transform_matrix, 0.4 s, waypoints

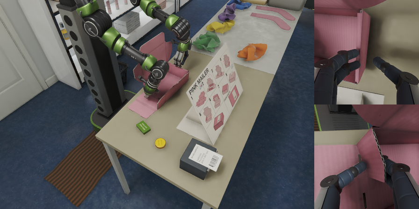R 408 -118 784, -38 46 -81, 14 89 44, 4, tips 0 -9 143, 12 11 148, -12 14 147. L 470 115 846, -5 -22 -98, 11 97 -22, 24, tips 0 21 146, 12 -23 148, -12 -19 146. Base. Camera 935 -807 1597, -40 56 -73, 84 54 -5
right matrix: -0.916 0.141 -0.375 0.408 -0.051 0.888 0.458 -0.118 0.398 0.438 -0.806 0.784; gripper: 0.004; thumb: 0.000 -0.009 0.143; index: 0.012 0.011 0.148; middle: -0.012 0.014 0.147
left matrix: -0.993 0.112 -0.050 0.470 0.120 0.969 -0.216 0.115 0.024 -0.221 -0.975 0.846; gripper: 0.024; thumb: 0.000 0.021 0.146; index: 0.012 -0.023 0.148; middle: -0.012 -0.019 0.146
base: 0.000 0.000 0.000

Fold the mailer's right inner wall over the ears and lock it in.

right matrix: -0.918 0.141 -0.371 0.415 -0.049 0.888 0.458 -0.128 0.394 0.439 -0.808 0.821; gripper: 0.051; thumb: 0.000 -0.035 0.145; index: 0.012 0.034 0.146; middle: -0.012 0.034 0.146
left matrix: -0.993 0.103 -0.057 0.470 0.112 0.974 -0.198 0.109 0.036 -0.203 -0.979 0.844; gripper: 0.030; index: 0.012 -0.020 0.147; middle: -0.012 -0.031 0.151
